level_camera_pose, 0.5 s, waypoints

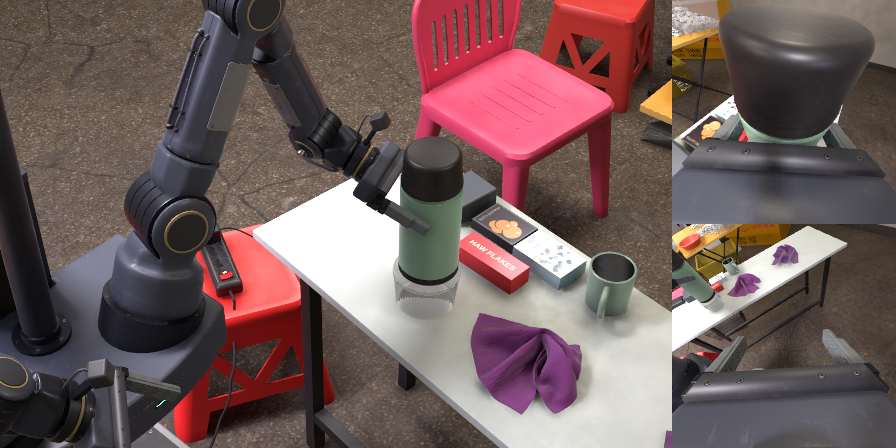R -200 1041 832, 77 60 23, 20 13 -97, 110. L 145 1150 1375, 84 41 -36, -40 0 -92, 97. Camera 1979, -1 65 76, 100 1 0
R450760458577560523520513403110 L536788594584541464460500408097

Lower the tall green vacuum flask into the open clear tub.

R450760458577559523520513403110 L536795594584540463460500408086
